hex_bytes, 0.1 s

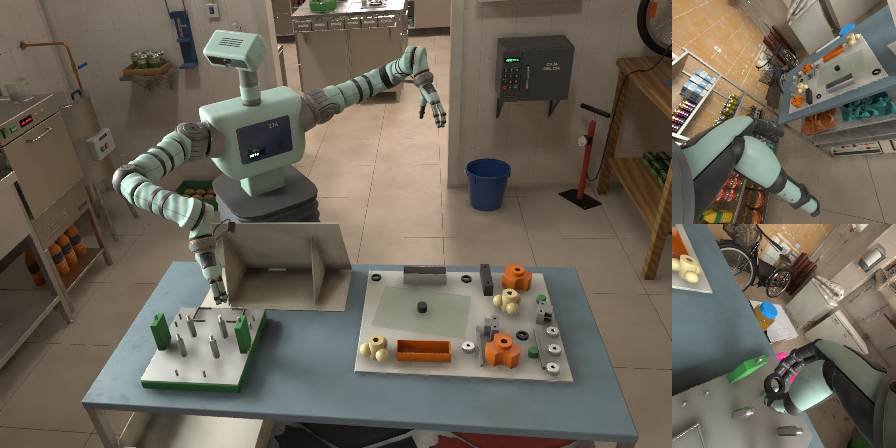R -355 827 1041, 1 100 1, 27 1 -96, 25, tips 12 20 104, 20 57 105, 5 58 105. L 249 672 1672, 0 100 0, -48 0 88, 81, tips 13 10 103, 18 -89 104, 3 -89 105. Base. Camera 1003, -5 53 85, 100 9 0

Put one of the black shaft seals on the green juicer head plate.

8067FE7FB800800800DF38008008008008008008008008007F98018008008008000008008008008008008008008008007E27CC803
